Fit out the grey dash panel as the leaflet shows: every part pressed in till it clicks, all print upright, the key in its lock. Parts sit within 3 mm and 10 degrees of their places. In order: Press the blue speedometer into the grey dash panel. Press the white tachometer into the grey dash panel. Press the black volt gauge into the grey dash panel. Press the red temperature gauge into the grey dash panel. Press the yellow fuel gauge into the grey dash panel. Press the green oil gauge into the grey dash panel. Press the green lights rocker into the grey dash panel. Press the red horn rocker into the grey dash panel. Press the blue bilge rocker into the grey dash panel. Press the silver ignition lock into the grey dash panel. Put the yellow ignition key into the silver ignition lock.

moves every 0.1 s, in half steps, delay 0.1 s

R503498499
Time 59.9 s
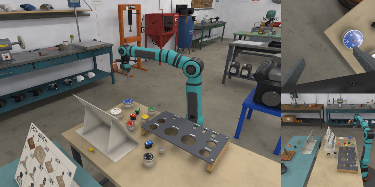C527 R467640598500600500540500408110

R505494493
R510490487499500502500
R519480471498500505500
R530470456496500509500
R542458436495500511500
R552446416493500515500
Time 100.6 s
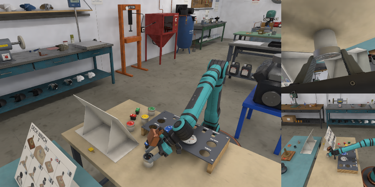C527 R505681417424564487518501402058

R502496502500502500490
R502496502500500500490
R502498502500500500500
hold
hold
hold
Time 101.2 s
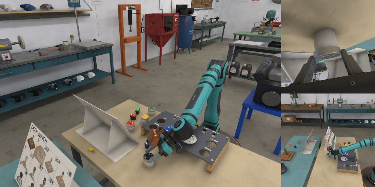C527 R506681417424564487517500402058

hold
R500488500
R502476500
R504454503500498500500
R513436504500494500500
R533418508500490500500
R557408513500486500500
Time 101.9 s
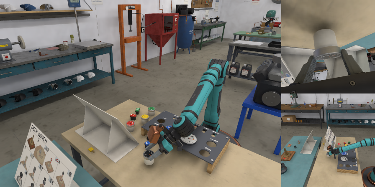C527 R506674417425564486518500402058

R580412516500484502500
R600424521498482500500
R612444522500480500500
R620456526500478500500
R624468527500476500500
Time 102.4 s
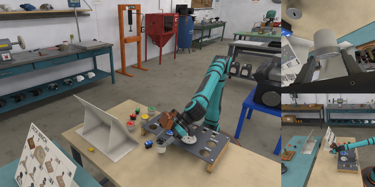C527 R524657420427564477531500405058

R626474528500476500500
R627482527501476498500
R627488525499476497500
R627492526499476497500
R628496527498476499500
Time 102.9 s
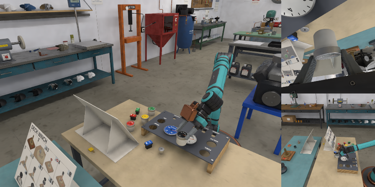C527 R552652426432564464547501412058

R629500529500476500500
R629504527500478500500
R625512527501480498500
R617520526501482498500
R595534521501486498500
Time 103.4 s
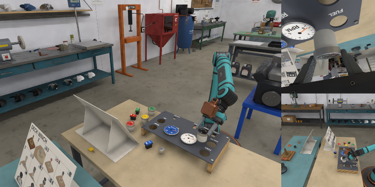C527 R580652431439563453561500421058

R568544515501488498500
R536544507
R516536503
R506518503
hold
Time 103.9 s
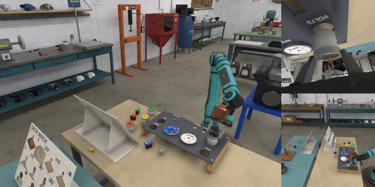C527 R594661434443564449567501426058

hold
hold
R500498500
R500500500497500500500
R499502499
R500506500
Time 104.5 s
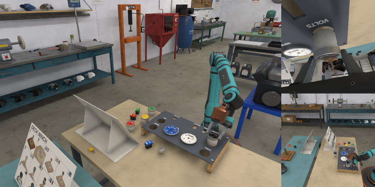C527 R594662434443564448567500426058

R500510500
R501512501
R501512501
R500512503
R501512501
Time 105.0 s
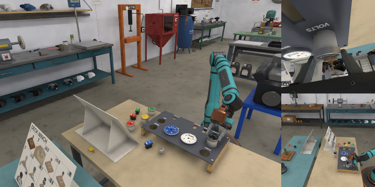C527 R594665434443564448567500426058

R501512501
R501510501
R501510501
R501510501
R501512501
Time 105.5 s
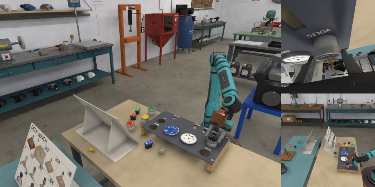C527 R594668434443564448567500426058

R500512503
R500512503
R501512501
R501510501
R501510501
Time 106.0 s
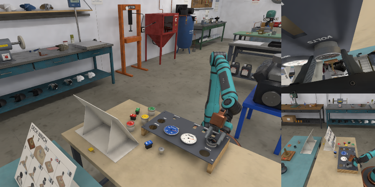C527 R594671434443564448567500426058

R500510503
R501512501
R501512501
R501512501
R501514501
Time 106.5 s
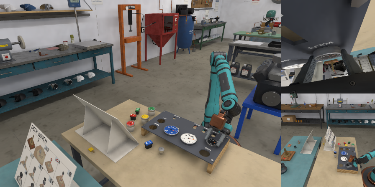C527 R594673434443563448567500426058

R501520501
R501524501
R500498500501500499500
hold
hold
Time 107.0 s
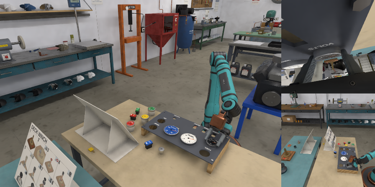C527 R594674434442563447567500426058

hold
hold
hold
R500496500501500499500
hold
hold
hold
R501498501
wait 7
R501498501500500500511
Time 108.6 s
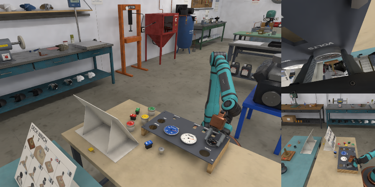C527 R594674434443564448567500426058

hold
hold
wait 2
R500490503
R499480501
R489468506500498500500
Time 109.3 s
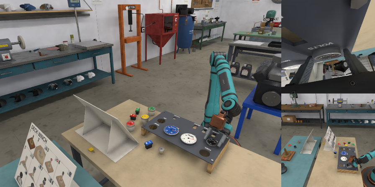C527 R594673434443564448567500426069

R472458513500498500503
R445460528500496500500
R417468543500494500504
R396480553499492501500
R387486558499492501503
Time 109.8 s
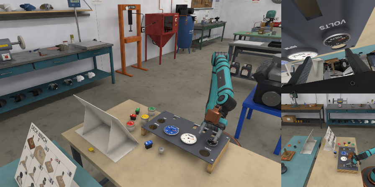C527 R585666438445565447569500428076

R383492559499492501500
R381496559500490500503
R382496559500490500500
R382496558499490501500
R381496559500490503500
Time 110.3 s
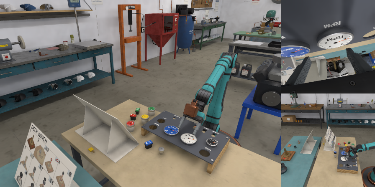C527 R559665450450565443575499433082

R381498561500490503500
R381500560501488502500
R383498559500488500500
R383500558500488500500
R381498558501490502500
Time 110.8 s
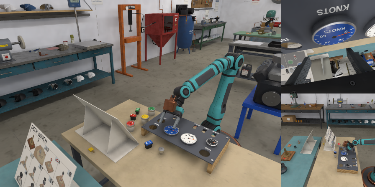C527 R533665463455564438580499441082

R383498559501490502500
R383498559501490502500
R383500559500490500500
R383502558498490501500
R385508557498490501500
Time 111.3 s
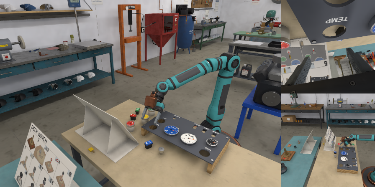C527 R506665476460564435585500448082

R389514556501492502500
R401526549501494502500
R421534539501494502500
R450538525
R475532513
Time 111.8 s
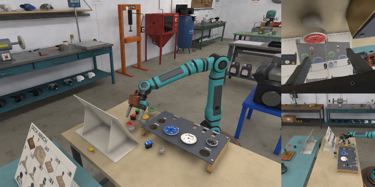C527 R482669487465564432589500454082

R492520506
R501508502500500500500
R503502501
hold
hold
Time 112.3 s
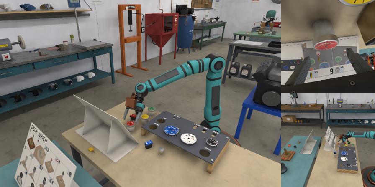C527 R479674489465564431589500455082

hold
hold
hold
R504496498
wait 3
R503500501
R503504501
R503512501
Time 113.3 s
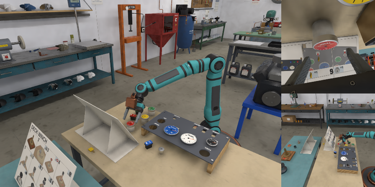C527 R479674489465564431589500455082

R503518501
R503522501
R503522501
R503516501
R503510501
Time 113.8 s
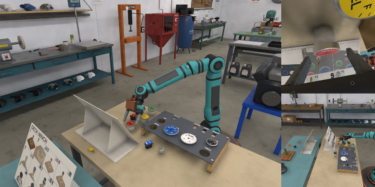C527 R479679489465564431589500455082

hold
hold
hold
R502498499500500500460
R502498499500500500460
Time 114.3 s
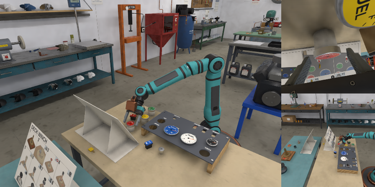C527 R479680489465564431589500455082

R503498501500500500460
R504498500500500500490
R504498500500500500490
R503498501500500500490
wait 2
R502498499
hold
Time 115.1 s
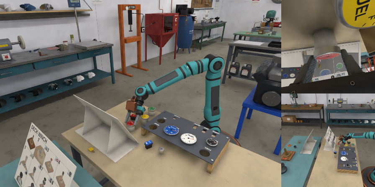C527 R479680489465564431589500455058

hold
R502490499
R503478501
R504456500
R510436497501502502500
R522414491501506502500
R539404484500508500500
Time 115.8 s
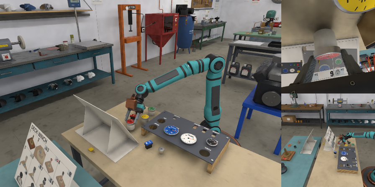C527 R479675489465564432589500454058

R564408475498510501500
R585422467498510501500
R601444459498512501500
R608462455500512500500
R610482453500512500500
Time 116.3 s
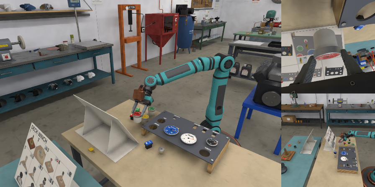C527 R493657483460564434585500448058

R607496455500510500500
R587514465
R563528475499504498500
R533534488
R516528496
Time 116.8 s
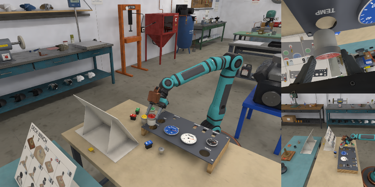C527 R514658474455564438581500442058

R506514501
hold
hold
R501498502
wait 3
R501498502501502502500
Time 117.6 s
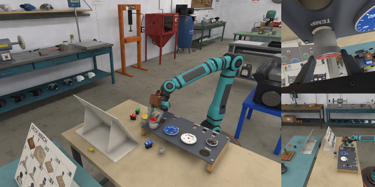C527 R516662473455564437581499441058

R501500502
R501502502
R501506502
R501510502498500501500
R501512502
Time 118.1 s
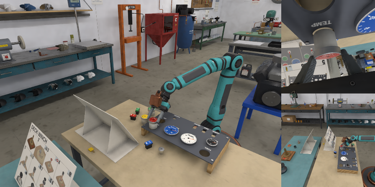C527 R516663474455564438581500441058

R501510502
R501510502
R501510502
R503512500
R503512500
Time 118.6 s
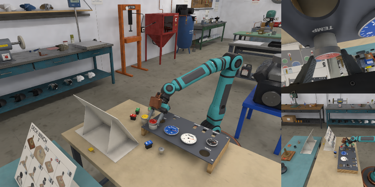C527 R515666474454564438581500441058

R503512500
R501510502
R501510502
R501510502
R503510500
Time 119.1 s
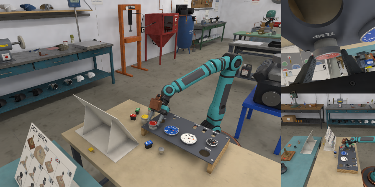C527 R515669474454564438581500441058

R503510500
R503512500
R501512502
R501512502
R501510502
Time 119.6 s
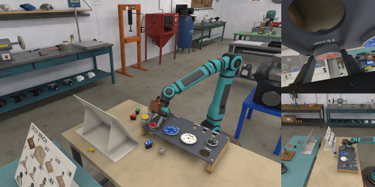C527 R515672474454564438581500441058

R501510502
R501512502
R501518502
R500522500
R501498502500500500500
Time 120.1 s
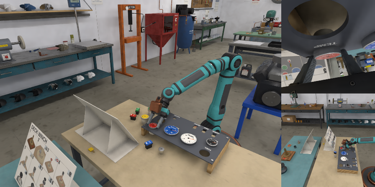C527 R515673474454562437581500441058

R501498502503500498500
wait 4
R501496502
hold
hold
hold
R501496502502500499511
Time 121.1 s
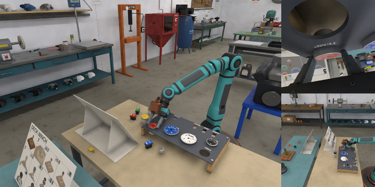C527 R515673474454563438581500441058

hold
hold
hold
R503496500
R503488500
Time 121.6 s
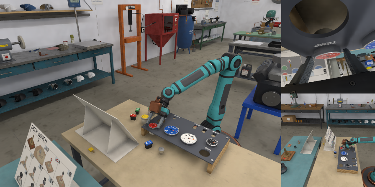C527 R515673474455564438581500441069

R501478502
R496464515500494500500
R491458532500486500508
R484462553500474500500
R480472570500464500511
